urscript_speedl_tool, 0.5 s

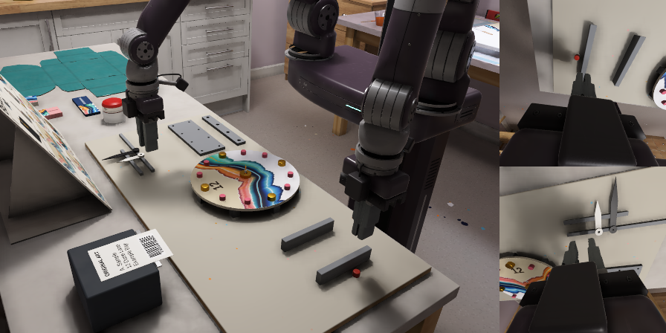R -221 491 911, 0 100 -1, -59 1 81, 22. L 203 467 585, -1 100 -1, -57 0 82, 3. Base. Camera 562, 1 51 86, 100 -3 0

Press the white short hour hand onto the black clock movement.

speedl(in_tool([0.011, 0.058, 0.031, 0.00, -0.01, -0.02]), a=5) # right
rq_move(195) # right
speedl(in_tool([0.000, 0.001, 0.000, 0.00, 0.00, 0.00]), a=5) # left
rq_move(238) # left
set_base([0.000, 0.000, 0.000])
